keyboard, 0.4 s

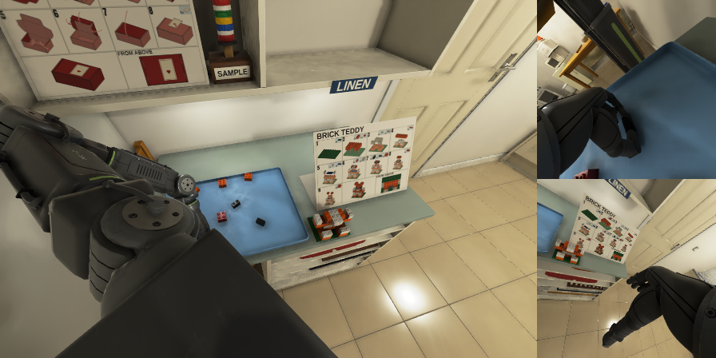R 380 247 -23, 0 100 0, 34 0 94, 81, tips 13 -10 103, 18 89 104, 3 90 105, -11 90 102, -24 88 86. L -240 609 259, 1 100 0, -46 0 89, 16, tips 14 -18 91, 14 -58 92, 6 -37 55, -8 -34 49, -18 -34 44. Base. Head 43 49. Camera 613, 0 75 66, 100 0 0

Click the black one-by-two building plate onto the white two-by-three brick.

L> r12 x15 ring 0 -1 -1
